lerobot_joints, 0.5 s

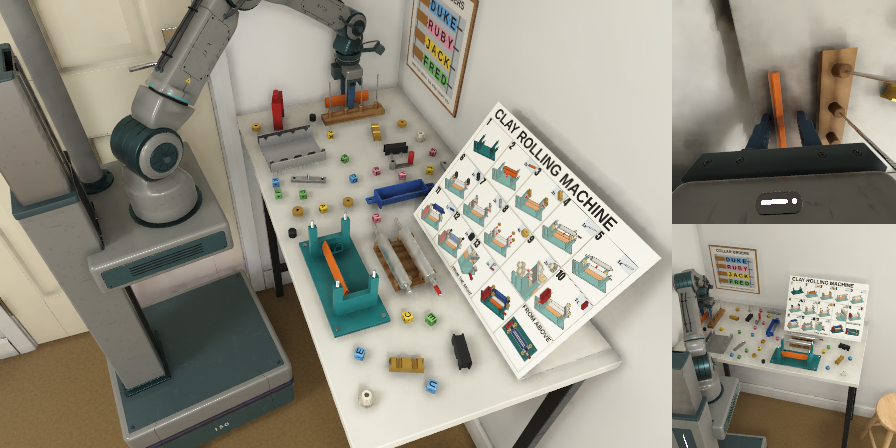R joints -23 43 -9 83 8 55 20, 627 172 16, 0 0 -100, -14 -99 0, 37. Torso joints 429. Camera 24 -932 796, 32 62 -72, 89 -46 0
{"j1.pos": -22.8, "j2.pos": 43.2, "j3.pos": -9.3, "j4.pos": 82.8, "j5.pos": 8.1, "j6.pos": 54.6, "j7.pos": 19.6, "grip.pos": 34, "t1.pos": 429.2}

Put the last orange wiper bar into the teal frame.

{"j1.pos": -22.8, "j2.pos": 43.2, "j3.pos": -9.3, "j4.pos": 82.8, "j5.pos": 8.1, "j6.pos": 54.6, "j7.pos": 19.6, "grip.pos": 0, "t1.pos": 429.2}
